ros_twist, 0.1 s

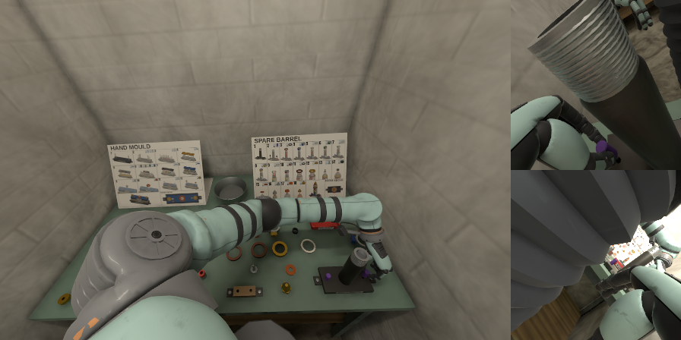R 155 -176 12, 24 27 -93, 51 78 36, 81, tips 13 -10 103, 18 89 104, 3 90 105. L 457 -4 57, -14 4 -99, 25 97 0, 3, tips 13 -27 104, 13 -48 105, 5 -38 53. Base. Head 45 36. Camera 91 61 638, 53 57 -63, 70 -71 -5

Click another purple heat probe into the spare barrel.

right_twist: {linear: {x: 0.000, y: 0.000, z: 0.000}, angular: {x: 0.00, y: 0.00, z: 0.00}}
right_gripper: {position: 0.081}
right_thumb: {thumb_x: 0.000, thumb_y: 0.000, thumb_z: 0.000}
right_index: {index_x: 0.000, index_y: 0.000, index_z: 0.000}
right_middle: {middle_x: 0.000, middle_y: 0.000, middle_z: 0.000}
left_twist: {linear: {x: 0.010, y: -0.003, z: -0.027}, angular: {x: 0.00, y: 0.00, z: 0.00}}
left_gripper: {position: 0.000}
left_thumb: {thumb_x: 0.000, thumb_y: 0.000, thumb_z: 0.000}
left_index: {index_x: 0.000, index_y: 0.000, index_z: 0.000}
left_middle: {middle_x: 0.000, middle_y: 0.000, middle_z: 0.000}
cmd_vel: {linear: {x: 0.000, y: 0.000}, angular: {z: 0.00}}
head: {pan: 0.00, tilt: 0.00}
